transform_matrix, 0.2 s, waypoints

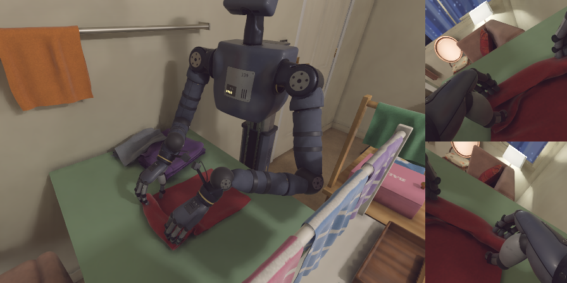R 513 -69 831, 18 15 -97, 97 -17 16, 43, tips 15 18 124, 21 76 125, 4 76 126, -13 76 122, -28 79 109. L 541 97 830, 12 -19 -97, -97 16 -16, 42, tips 15 -18 124, 21 -76 126, 4 -76 125, -13 -76 122, -27 -78 109. Base. Camera 827 459 1441, -66 -54 -53, -65 76 3
right matrix: 0.140 0.973 0.182 0.513 0.975 -0.167 0.146 -0.069 0.172 0.157 -0.972 0.831; gripper: 0.043; thumb: 0.015 0.018 0.124; index: 0.021 0.076 0.125; middle: 0.004 0.076 0.126; ring: -0.013 0.076 0.122; little: -0.028 0.079 0.109
left matrix: -0.186 -0.975 0.125 0.541 -0.968 0.160 -0.195 0.097 0.170 -0.157 -0.973 0.830; gripper: 0.042; thumb: 0.015 -0.018 0.124; index: 0.021 -0.076 0.126; middle: 0.004 -0.076 0.125; ring: -0.013 -0.076 0.122; little: -0.027 -0.078 0.109
base: 0.000 0.000 0.000

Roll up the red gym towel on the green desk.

right matrix: 0.145 0.977 0.156 0.501 0.974 -0.169 0.154 -0.068 0.176 0.130 -0.976 0.830; gripper: 0.044; thumb: 0.015 0.017 0.124; middle: 0.004 0.077 0.126; ring: -0.013 0.077 0.122; little: -0.028 0.078 0.109
left matrix: -0.181 -0.979 0.097 0.529 -0.968 0.160 -0.194 0.100 0.174 -0.130 -0.976 0.830; gripper: 0.043
